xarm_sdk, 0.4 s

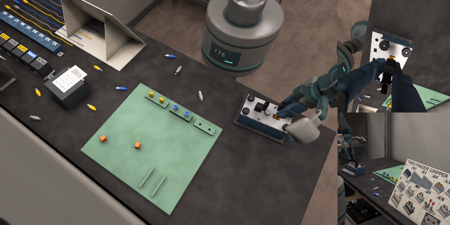R 427 313 117, 4 -27 -96, 100 9 1, 21. Base. Camera 948 195 810, -41 -27 -87, -53 85 -1
arm.set_servo_cartesian([426.7, 313.0, 117.0, 179.2, 15.6, 94.8])
arm.set_gripper_position(200)
base.move(0.0, 0.0, 0.0)

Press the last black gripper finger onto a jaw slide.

arm.set_servo_cartesian([427.0, 311.0, 116.5, 179.3, 15.6, 94.8])
arm.set_gripper_position(2)
